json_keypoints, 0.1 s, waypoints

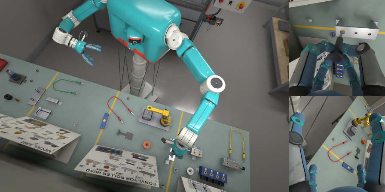R 344 -96 322, -41 76 -51, 89 46 -3, 126, tips 0 -73 123, 72 0 123, 0 72 123, -72 0 123. L 465 648 230, 17 15 -97, -36 -91 -20, 17, tips 0 14 122, 15 0 123, 0 -16 122, -16 0 122. Base. Camera 674 501 1080, -38 -22 -90, -64 76 9
{"right": {"points": [392.6, -186.6, 383.4, 278.8, -129.4, 324.1, 408.6, -62.5, 319.7], "thumb": [0.0, -72.6, 123.2], "index": [72.4, 0.0, 123.3], "middle": [0.0, 72.4, 123.3], "ring": [-72.4, 0.0, 123.3]}, "left": {"points": [445.2, 630.0, 347.0, 458.8, 631.1, 226.3, 472.2, 664.9, 233.8], "thumb": [0.0, 14.5, 122.2], "index": [14.6, 0.0, 122.7], "middle": [0.0, -16.1, 122.2], "ring": [-15.7, 0.0, 122.3]}, "base": [0.0, 0.0, 0.000]}

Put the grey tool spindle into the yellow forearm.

{"right": {"points": [391.6, -187.0, 383.7, 277.9, -129.7, 324.3, 407.7, -62.8, 320.0]}, "left": {"points": [428.7, 566.8, 371.6, 444.6, 574.2, 252.4, 452.9, 595.2, 257.0], "thumb": [0.0, -5.2, 110.0], "index": [-15.2, 0.0, 101.4], "middle": [0.0, 12.2, 102.9], "ring": [13.1, 0.0, 102.9]}, "base": [-0.5, 0.1, 0.000]}
